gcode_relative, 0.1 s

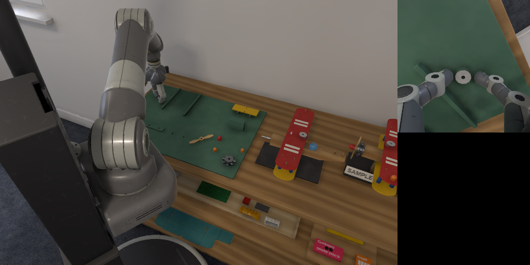R 429 599 791, 0 0 -100, 11 99 0, 35, tips 0 -30 175, 30 124 157, 0 28 178, -30 125 157. Base. Camera -50 -518 1636, 40 63 -67, 84 -55 -2

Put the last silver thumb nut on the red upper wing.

G91 G1 X0.0 Y0.0 Z0.0 A0.0 B0.0 C0.0 S21.5
M100 (thumb) 0.0 7.0 0.0
M100 (middle) 0.0 -7.0 0.0
